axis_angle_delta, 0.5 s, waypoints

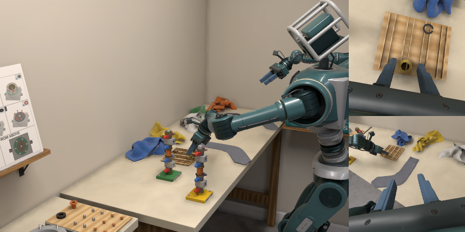R 358 -331 1147, 63 53 -57, 64 -76 -1, 43. L 576 91 871, 50 0 -86, 1 -100 1, 42. Base. Camera -209 1794 1605, 44 -85 -29, -89 -46 0

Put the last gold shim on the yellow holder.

right position: 0.0 0.0 0.1; rotation: 0.04 -0.72 0.70 0.5
left position: 0.4 -0.1 -2.7; rotation: -0.07 0.10 -0.99 0.6; gripper: 2.8
base: 0.0 0.0 0.0
